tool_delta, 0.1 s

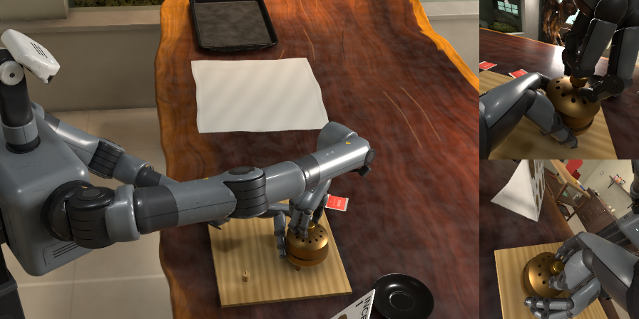R 198 1185 1177, 0 100 1, -65 1 -76, 38, tips 17 19 124, 26 74 125, 6 74 124, -13 40 66. L 188 1264 1193, 45 68 -58, -80 1 -60, 96, tips 17 13 122, 29 -109 122, 6 -104 126, -17 -100 121. Base. Camera 2100, 2 64 77, 100 -3 0

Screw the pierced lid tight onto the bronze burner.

R500499499500501446499t499500500i500500500m500500500r500500500 L500500502500500499493t504474505i501514504m497512501r500500500
